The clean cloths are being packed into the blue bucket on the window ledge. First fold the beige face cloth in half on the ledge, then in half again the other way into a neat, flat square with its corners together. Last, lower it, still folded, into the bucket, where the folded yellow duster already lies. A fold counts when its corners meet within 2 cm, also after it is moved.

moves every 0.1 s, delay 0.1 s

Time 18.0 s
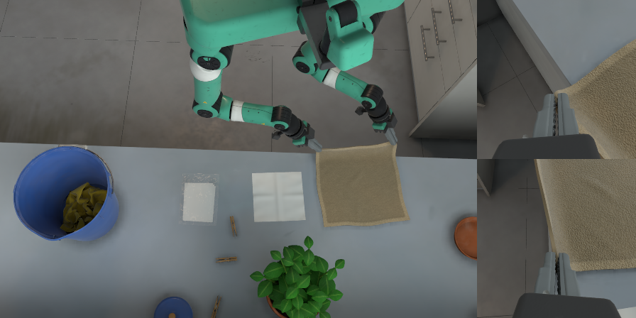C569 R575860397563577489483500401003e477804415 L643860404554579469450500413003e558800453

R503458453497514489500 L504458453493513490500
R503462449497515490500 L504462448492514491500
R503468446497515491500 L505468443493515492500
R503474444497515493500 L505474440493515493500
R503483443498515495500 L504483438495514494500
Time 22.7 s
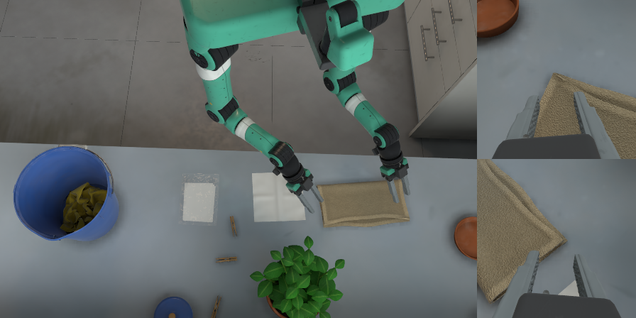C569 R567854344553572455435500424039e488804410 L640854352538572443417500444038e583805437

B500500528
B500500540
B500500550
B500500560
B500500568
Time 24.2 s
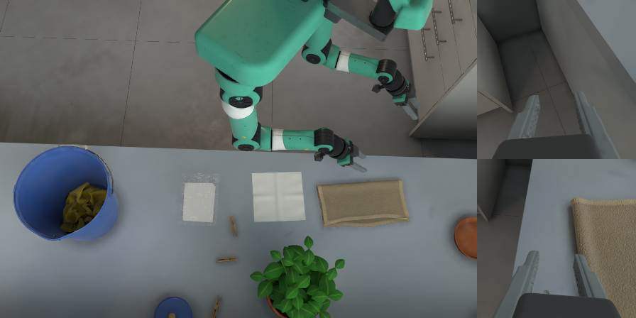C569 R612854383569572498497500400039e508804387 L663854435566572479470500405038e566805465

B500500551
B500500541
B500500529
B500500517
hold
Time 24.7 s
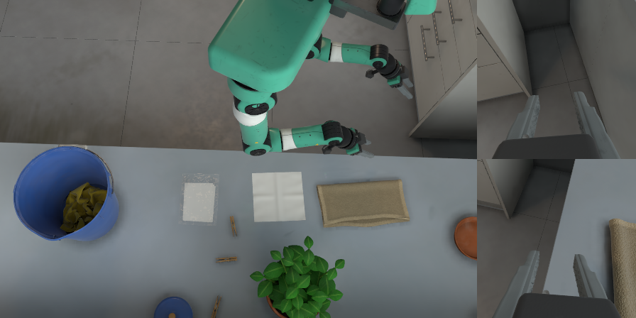C569 R618854396569572508512500401039e515804383 L661854454568572489484500401038e559805470

hold
hold
hold
hold
R498501495500501500503 L498500493500502500500
R496502488500502501500 L495501484500504500503
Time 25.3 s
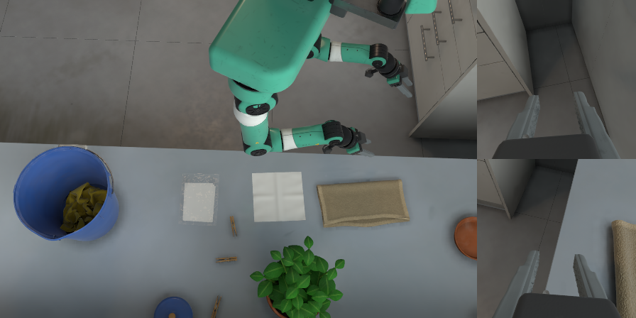C569 R618854396569572509513500401039e515804383 L661854455568572490485500401038e559805471

R491504476500504501500 L490502467501508500500
R487506465501506502500 L485502453501512500500
R483508457501508502500 L480503441501516501500
R480508453501510502500 L476503435501518501500
R478508453501510502500 L471503433501519501500
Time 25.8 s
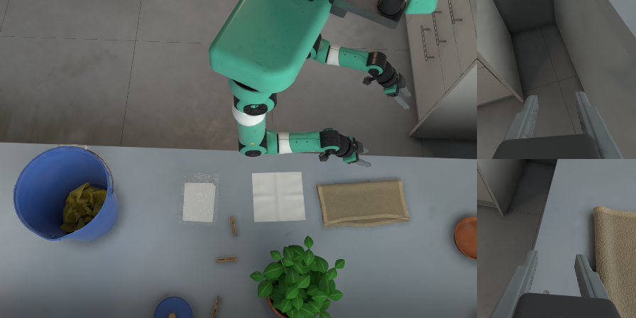C569 R614856386568573505507501400042e512805382 L656854441566573482473501404041e558805470

R476507453501511502503 L467503434501519500500
R474507455501511502500 L463503435501520500500
R473506457501511501504 L460503436501520500500
R472506459502510501500 L457503439501520500500
R471505461502510501500 L453504441501520500500
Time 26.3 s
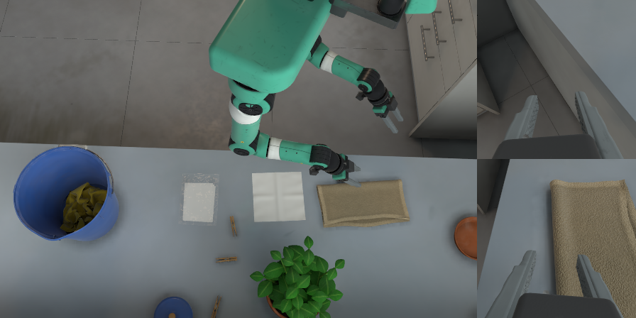C569 R605858369566575498493503400046e506804383 L644855417560573468450503413041e557805470

R470504463502510500500 L450504444501520500500
R469503465502511500500 L447504446501520500500
R468503468501511500500 L444503449501520500500
R468502469501511500503 L441503452501520500500
R467502472501511500500 L439503456501520500500
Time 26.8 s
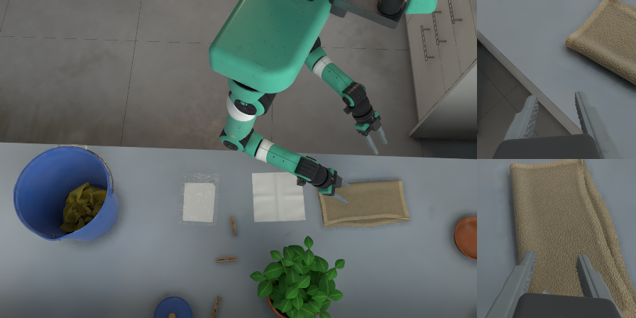C569 R594859355566575491480506402046e500804387 L626857396551574456431505428041e556805470

R467501474502511499504 L437503459501521500500
R467500476501511499500 L435503463501521500500
R467499478501511499500 L433502466501521500500
R468498479501511498500 L431502470501521499500
R468498481501511498500 L430502473501521499503
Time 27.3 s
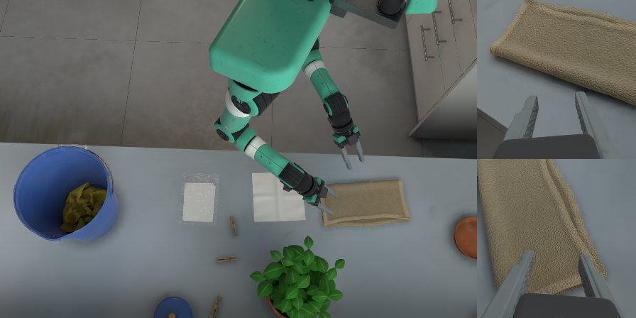C569 R582860346565575483467508406050e496802394 L602858381539574445415507448041e556805471

R469498483501511498500 L430502477500520499500
R471497485501511498503 L433502481500519500500
R476497488501509498500 L444502486500516500500
R482498491500507499500 L457502491500512500500
R489499495 L473501495500508500500
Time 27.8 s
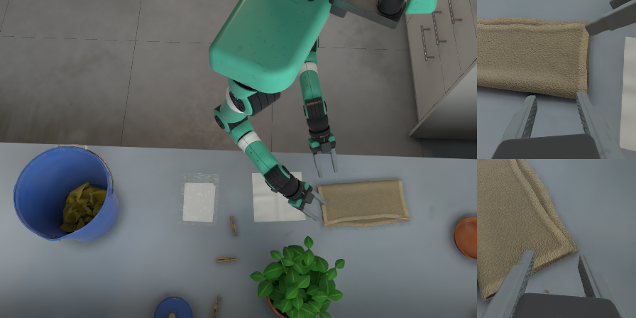C569 R571859340564573476455510411050e495801402 L578858373526574438405508470044e556805471

hold
hold
R499500499500501500500
hold
hold
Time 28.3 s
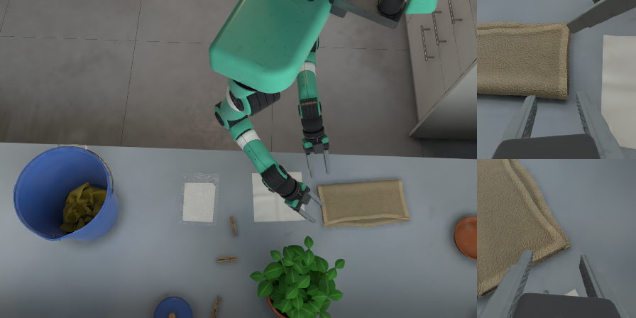C569 R569859339563573474453510412053e496800404 L573858372523574437404508475044e556805472

R500500500
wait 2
R503503498 L500503497501500500500
R506507495 L500507492502500500500
R513514490 L501515484505500501500
R518519485 L502520477506501501500
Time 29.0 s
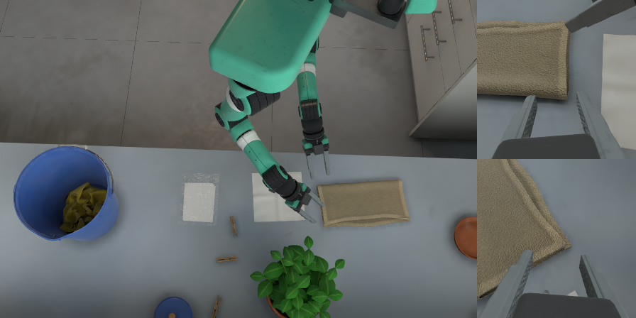C569 R570860339563573474452510413053e496800403 L573859372523575438404509475044e556805471

R520523484501501500500 L502524475507501501500
R519524484 L502524477507501501500
R515522488 L501522482506500501500
R511519492500500501500 L501519488505500501500
R507516495 L501516492
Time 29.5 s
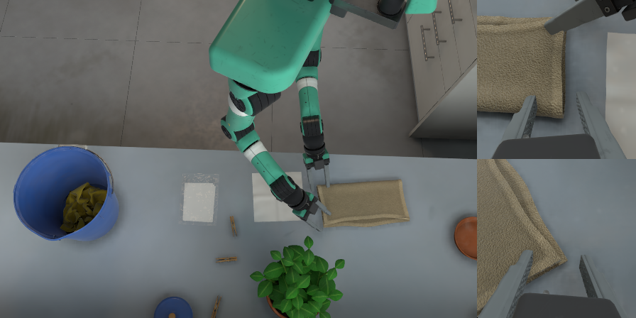C569 R576868333563573474452511413053e501803395 L574868363522580444403509476044e556803458

R505513497 L501514494503500501500
R503511498 L501511496
R502508499 L500508497
hold
R502505499 L500505499
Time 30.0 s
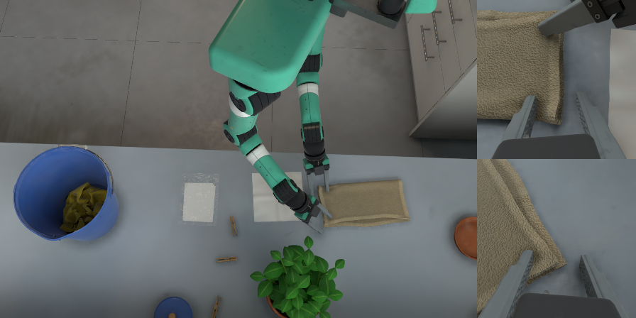C569 R578871332563573473452510413052e503804391 L574872361521582446403509476044e557802452

R502505499501500500500
hold
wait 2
R502505500502499500495 L501505499501500499495
R503504501503498499487 L502504499501499499489
R504504503 L503504500501499498500
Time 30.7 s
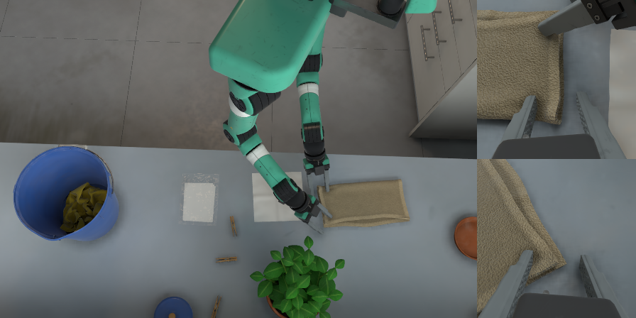C569 R578872332562573473451509413046e502804392 L574872361521582446403509477042e557802452

R506503506504497498492 L506504501501498498493
R507503508504496498500 L507504503501498497500
R507503507504496498490 L506504503501498497493
R507503508505495497490 L507504504501498497500
R506503507505495497493 L506504504502497497495
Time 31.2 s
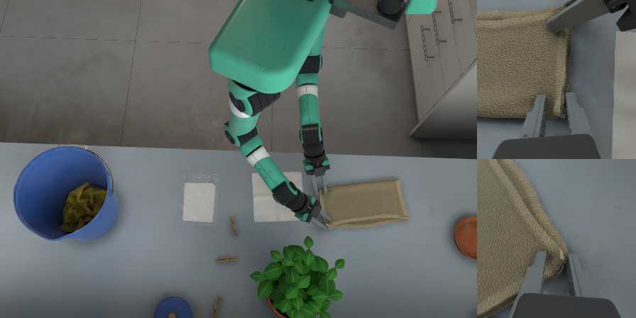C569 R579872333565573478455514412023e503804391 L575872360525581447404513475020e557802451

R505503508506494497500 L506504504502497496500
R506503509507493496490 L507504504502496496496
R506503511507492496500 L508504505502496495500
R505503509506493496494 L507504505502497496494
R504502507505495497493 L505503505502498497494
